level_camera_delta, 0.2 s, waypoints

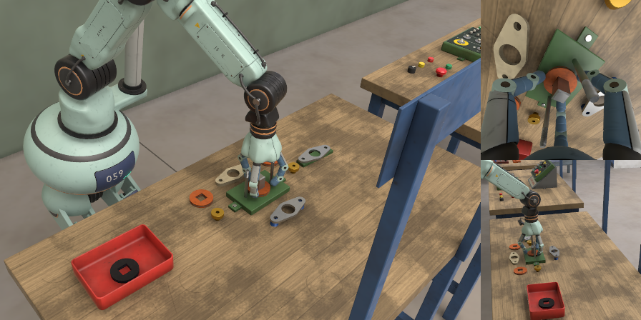R 80 754 881, 1 100 -1, 69 -2 -73, 57, tips 0 -36 147, 32 18 146, -31 18 147. Base. Camera 791, 3 61 79, 100 -5 0

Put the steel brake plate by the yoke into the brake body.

R500492500500500500505t500495500i504502500m496502500 B500500500
